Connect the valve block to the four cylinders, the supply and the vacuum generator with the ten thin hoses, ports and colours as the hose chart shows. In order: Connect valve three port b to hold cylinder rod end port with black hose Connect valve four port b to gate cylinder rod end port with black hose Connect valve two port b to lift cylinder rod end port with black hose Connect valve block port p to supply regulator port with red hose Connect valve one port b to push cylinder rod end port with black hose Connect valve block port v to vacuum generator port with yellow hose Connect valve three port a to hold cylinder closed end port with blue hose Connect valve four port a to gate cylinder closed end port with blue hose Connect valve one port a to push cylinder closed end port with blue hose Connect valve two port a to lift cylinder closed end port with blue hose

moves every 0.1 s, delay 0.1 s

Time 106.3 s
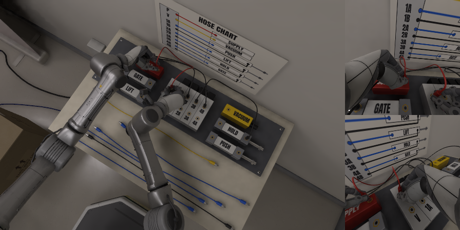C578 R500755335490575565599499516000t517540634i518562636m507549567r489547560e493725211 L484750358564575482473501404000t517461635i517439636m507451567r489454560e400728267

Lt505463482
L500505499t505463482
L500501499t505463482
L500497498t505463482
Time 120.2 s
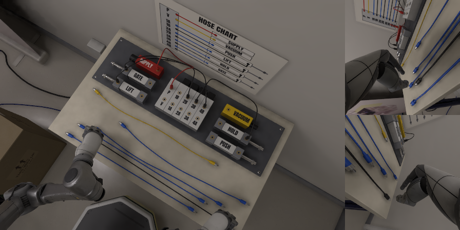C578 R551756204558577474553488584009t516533635i516569636m507547580r489543571e507762121 L419756286453578541447512416010t515468634i517431635m507453580r489456572e358763226

R499499500
hold
hold
hold
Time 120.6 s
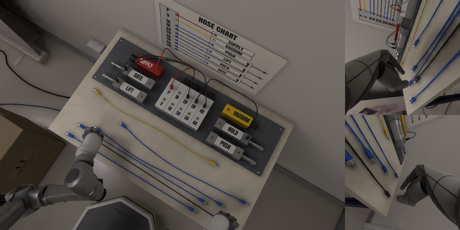C578 R552757203558577474553489584009t516533635i516569636m507547580r489543571e507761120 L419757286451577540447510416010t515468634i517431635m507453580r489456572e359763225

L499500499
R498500500
hold
hold
R500499499499500500500t500502500i500498500 L499500500i500499500
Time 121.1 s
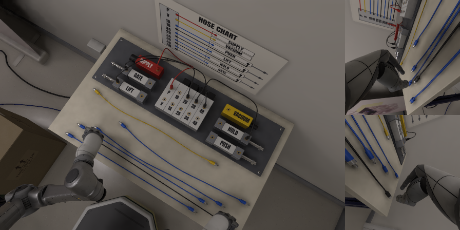C578 R551757203558577474553489584009t516533635i516569636m507547580r489543571e507761120 L419757286451577540447510416010t515468634i517431635m507453580r489456572e359763225

R502503498496500498500 L497504501500500504500t501497500i500503500e504503494
R504509497493500496500 L495509502501499508500t500497499i500502499r500500499e508505488
R504516497492501493500 L496516502502499511500t501493498i501506498m500500498r500500497e506506484
R502520498491501492500 L497522501504500512500t500499500i500501500m499500500r500501500e503505483
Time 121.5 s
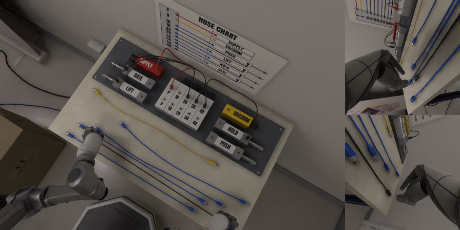C578 R553759202560574469553493585006t516534635i516567636m507547580r489543571e508761120 L418759287446574540447508415007t516466634i517432635m507453580r489456572e360764222

R500520499493501493500 L497522499504500509500i500499501r500500501e498504487
R499517500496500495500 L497518497503500506500t500497500i500502500m500500499r500500499e495502492
R498513500499500497500 L498513497502500503500t500501501i499499501m500500501r500499500e495500495
R499510499500500499500 L498510497t499500500i499499500e496500497
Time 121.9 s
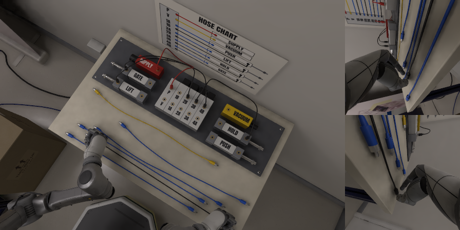C578 R554767202567564461553496585006t516534635i517567636m507547580r489543571e507761118 L416767287436564543447504415004t516464634i517434635m506453579r489457571e360766216

R499506499 Lt500496499i500504499m500500499r500499500
L499503499t500502500i500501500m500499500r500500501
Lt499504501
Lt499505501m500500501r500501501
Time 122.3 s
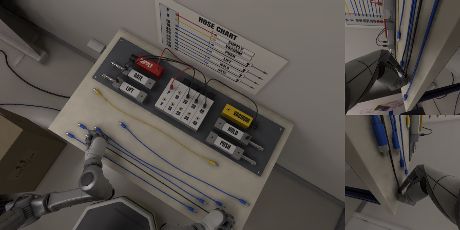C578 R553769201568562461553495585005t516535635i517567636m507547580r489543571e507761117 L416769286435563544447505415002t517462633i517435635m507453579r489456570e359766216

Lt499505501
R499502499t501504500i501496500 Lt500500501i500502500
R499501499t501506500i501494500 L499502499t500498501i500504500
Rt501506500i501494500 L499501499t500497500i500504500
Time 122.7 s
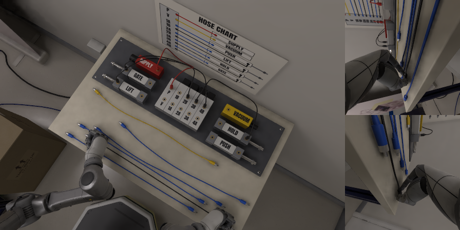C578 R553769202568562461553496585005t516535635i517566636m507547580r489543571e507761118 L416769287435562544447504415003t516463634i517434635m507453580r489457572e359766216

R500501500t501508499i500493499 Lt500498500i500501500
Rt501508498i501494498 Lt500495498i501506498r500500499
Rt502515495i502489496m500500497r500500498 Lt501488496i502512496m500500497r500500497
R500501499t502521492i503484493r500500497 L499500499t502483494i503517494
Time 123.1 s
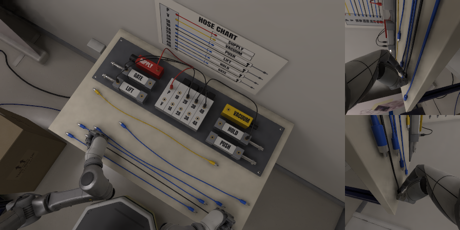C578 R553769202567563461553496585002t516536636i517561636m507547580r489543571e507761118 L416769286435563544447504415001t516462634i517436636m507453580r489457571e359766216

R500499499t502521492i503483493m500500496r500500497 L499499499t502483494i503515494m500500496r500500497
R499495500t502521493m500500497r500500497 L500496499t502483494m500500497r500500497
R498490500t502518494i503484494m500500497r500500497 L500491499t501483494i502515494m500500497r500500497
R497486500t501513496i501489496m500500497r500500497 L501485498t501488496i501511496m500500497r500500497
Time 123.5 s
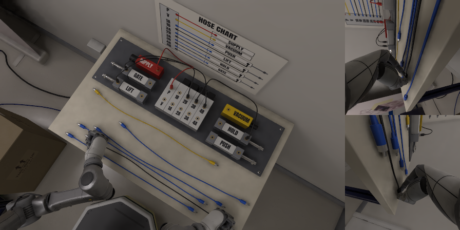C578 R553769202567563461553496585000t516538635i518561636m507547576r489544567e507761118 L416769286435563544447504415000t517461634i518438635m507453576r489457567e359766216

R496481501t501510497i501491497m500500497r500501497e506498509 L503481497t501493498i501506498m500500497r500499497
R495482502t501510497m500500497r500501497 L503482497t501493498m500500497r500499497e514501499
R497490501t501510497m500500497 L502490498t501493498i501506498m500500497e510501496
Rt501510497m500500497r500501498 Lt501493498m500500497r500499498
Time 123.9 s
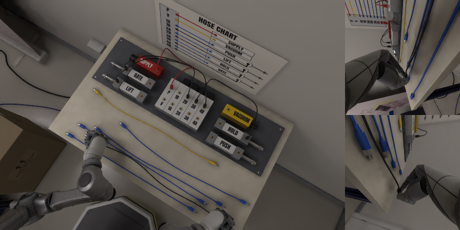C578 R552761202567563461553495585000t516538635i518561636m507547572r489544563e508761121 L417761285436563544447504415000t517461634i518437635m507452572r489456563e364766216

Lt501493498m500499497
Rt501510497m500501498r500501499 Lt501493498r500498499
Lt501493498
hold
L499499500
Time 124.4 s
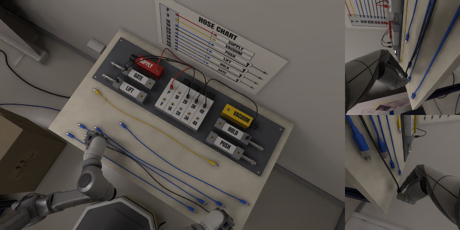C578 R552761202567563461553496585001t516538635i518561636m507548568r489546561e508761121 L417761285436563544447504415001t517461634i517437635m507451568r489454561e364766216

hold
L499500500
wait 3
R498494512 L505494507
R496489526501500499500 L511489516501500499500
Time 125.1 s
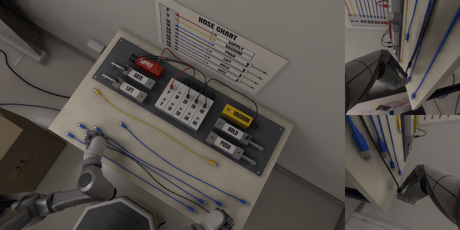C578 R552761202567563461553496585001t516538635i518561636m507548568r489546561e508761121 L417761286436563544447504415001t517461634i517437635m507451568r489454561e364766216

R496486538501499499500 L516486524
R496484545501499499500 L519484529502499499500
R496486548502500499500 L521486531t501492498i501508498
R497489548502499499500e504492547 L522489532502500498500t501490497i501509497
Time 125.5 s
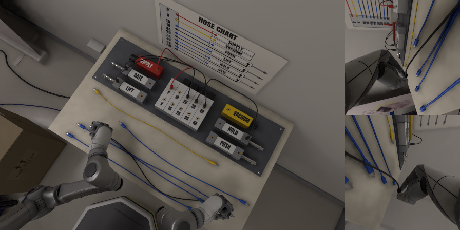C578 R551756218568563462553494585001t516538635i518561636m507548568r489546561e510761139 L424756296436563544448506415001t517461634i517437635m507451568r489453561e373763225

R497493549502499499500t501512497i501489497e504490544 L522493532502501498500t502488496i502511496r500500499
R498496549502499499500t502514496i502487496r500501499 L522496532502501499500t501487496i502513496
R498498550502499499500t502516495i502485494 L522498533502500499500t502485495i503514495e517486523
R498499550503499499500t502517494i503483493 L522499533502500498500t502484494i503516494e517485523
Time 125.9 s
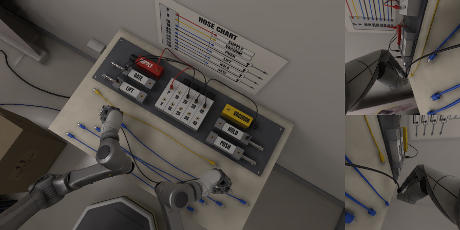C578 R550753243569562464552491585000t516538635i518561636m507548568r489546561e510755164 L436753312436563545448509415000t517461634i517437635m507451568r489454560e385757237

R500499549t502519494i503482493 L523500534502501498500t502484494m500500499e514481528
R503499547502498499500t502520493i503482493 L523500534502501498500t502484494e512478531
R508501541t502520493 L521501533t502484495e514479526
R512505533502499500500t502519493 L518504528501501499500e512481522
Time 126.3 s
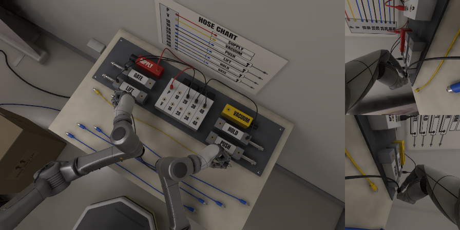C578 R551753263570562465552489585000t517539635i518561636m507548568r489547560e509749177 L445753326437562546449511415000t517460634i518438635m507451568r489454560e390750246

R509510519t502519493e507488513 L511509517e503486517
R504513507t502519494e511493502 L504512507e498494509
R502508500t502519494e508497499 L500508501
R501502498t502516495i503484494m500501499 L499502499t502487495i501513495
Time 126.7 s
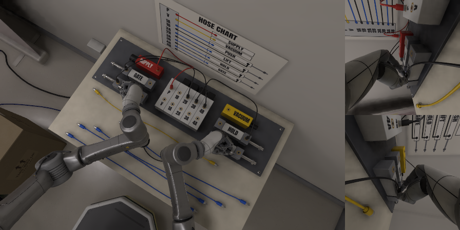C578 R554757273571562466551488585000t517539635i517561636m507548568r489547560e511744183 L451757335437562547449512415000t517460634i518438635m507451567r489454560e393745253

Rt501515495i502486495 Lt502492497i500508497
Rt501509497i501491497 Lt502494498i500506498
Rt501508497i501492497m500500501 Lt502494498i501505498m500500501
Rt501508498i501492498m500499502r500499501 L499501499t502495499i501504499m500500502r500501502
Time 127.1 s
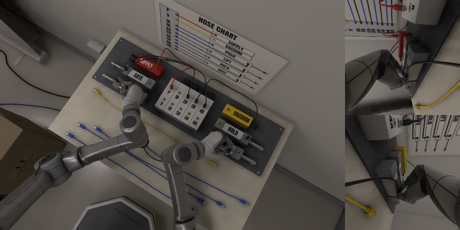C578 R554758273571562467551488585001t516538635i517561636m507549567r489547560e512744183 L451758335438563547448512415000t517461634i517437635m507451567r489454560e392745253

R500501499t501508498i501493498m500499503r500499502 Lt501496499i500503499m500501503r500501503
R500503499 L499503500t502497499m500501504r500501503
R500504499t500507498m500499502r500499502 L499504500t501497499r500501502
R500505499t500507498r500499502 L499505500t502497499r500501502
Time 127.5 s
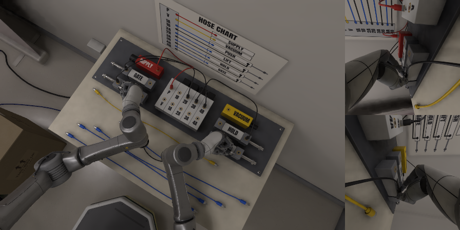C578 R554758273571562467551487585001t516538635i517562636m507548570r489546562e512744183 L451758335438563547448513415001t517461634i517436635m507452571r489455563e392745253

R500506499t500507498i501493498m500500502 L499505500
Rt500506499r500500502 Lt502497499m500500501
Rt500505499i501493498m500500502 Lt502497499m500500502
Rt500505499 Lt501498500r500500501
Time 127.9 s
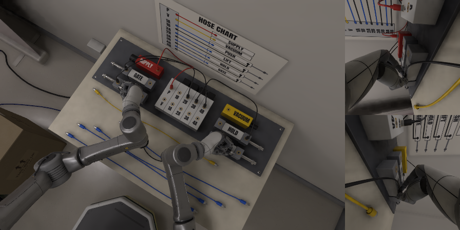C578 R554758273571562467551487585001t516538635i517563636m507548572r489545564e511744183 L451758335438562548448513415001t517461634i517435635m507453572r489456565e392745253

Rt500505499i501493498m500500502r500500501 Lt501498500i500504499
Rt500506498i501491497r500499501 Lt502496500i501506499m500500501r500500501
R500502499t501512496i503486495 L499503500t502490497i502511497
R500501499t502519493i504479492m500500498r500500498 L499501500t503484494i503517494m500500498r500499498
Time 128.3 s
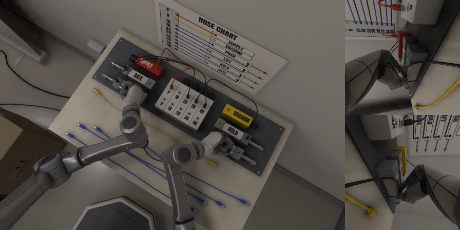C578 R554758273571562467551487585001t516538635i517563636m507548574r489545566e511744183 L451758335438562548448513416001t517461634i517436636m507453574r489456566e392745253

Rt501520493i504477491m500500497 Lt503482494i503519493m500500497r500499497
R500500500t501519493i503478491m500500497r500501497 L500500499t503483494m500500497
R498493502501499502500t501519493m500500497r500501497 L502493499498500498500m500500497r500499497
R498482504502499504500t501520493m500500497 L505482500497500496500m500500497
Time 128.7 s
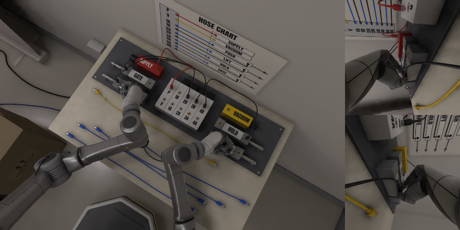C578 R554758273571562467551487585000t517539635i517562636m507548572r489545564e512744183 L451758335438562547448513415000t517460634i517436636m507453572r489455563e392745253

R503467502503500506500t501514495i503484494m500500497r500501498 L505467501496501494500t502486495i503516494m500499497r500499498
R509457498504500508500t500510497i502489496m500501498 L502456502496501493500t502491497i502510496
R516453493504500507500t500511497i502488496 L499453503496500494500t502492498i502509497
R521454489503500506500t500514496i502486495e519483505 L498454504495499495500t502489497i502511497
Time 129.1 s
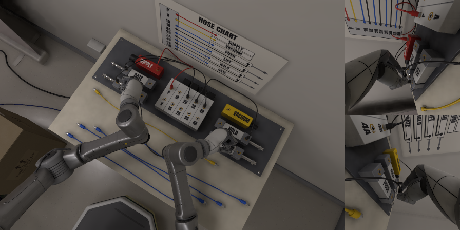C578 R557744274564571471551488585001t516538635i517562636m507548568r489546561e515740186 L453744336445571544448512415000t517461634i517437635m507452568r489453561e396740257

R526456486502500506500t501516495i503485494 L498456504495499495500t502487496i501513496
R528458485502501506500t501518494i503483493 L497457504496499495500t503485495i502515495e510479516
R529459484502501506500t501519494i503481493 L496459504496499496500t503484494i503517493
R530460484502501506500t501521492i503480492 L496461505495499495500t503482493i503518493
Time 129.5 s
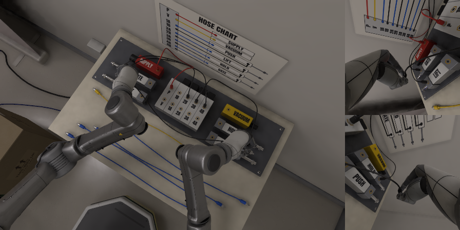C578 R568725268557578474553490584001t516538635i517561636m507549568r489546561e524732187 L452725338450578538450510414000t517460634i517437636m507452568r489453561e400732264

R530463487503502509500t501521493 L499463506494498493500t502484494i502516494
R529467492504503512500t501521493 L502467509493496491500t503482493i503518493
R526475502505504513500t501521493 L509475514492493489500t503482493
R524482512505505512500t501521493 L515482517492490488500t502488496i502512496
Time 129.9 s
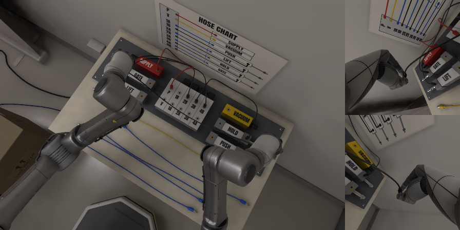C578 R580712264546586476556494583001t516538635i517561636m507549568r489546561e530724190 L453712341457585529454507412000t517460634i517437635m507452568r489453561e406724268

R522486518505506511500t501521493 L520487518494488489500t502490497i501511496
R521489521505506511500t501521493 L522489518495488490500t502488496i501513496
R520491521506506510500t501521493 L522491517496487489500t503486495i502514495
R519492521506506509500t501521493 L522492516497486489500t503484494i502516494
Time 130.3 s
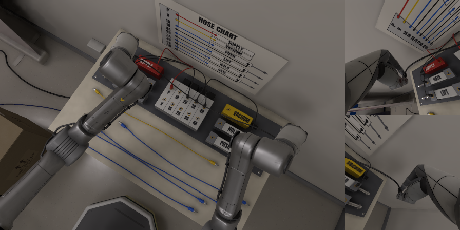C578 R590706272526594479563500577001t516538635i517561636m507549568r489546561e532710199 L462706348468594512470503405000t517461634i517437635m507452568r489453561e417709270

R518493520506506508500t501521493 L522493515498486489500t503482494i503518493
R517493519507507508500t501521493 L523494514499486489500
R515495518507507508500t501521493 L522496512500486489500
R513496516508507508500t501521492 L520496510500486489500
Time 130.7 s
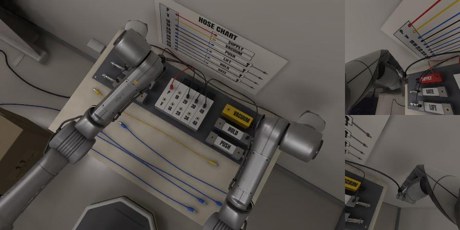C578 R598704281510598485570504571001t516538635i517561636m507549568r489546561e533693206 L473704355482598502492500400000t517460634i517437636m507452568r489453561e427694271

R511497512508507507500t501521492 L519497506501486488500
R508497509509507506500t501521492 L518498502502486488500
R505499507510507506500t501521493 L517500499503486488500
R502502506510507507500t501521493 L516502496504487487500
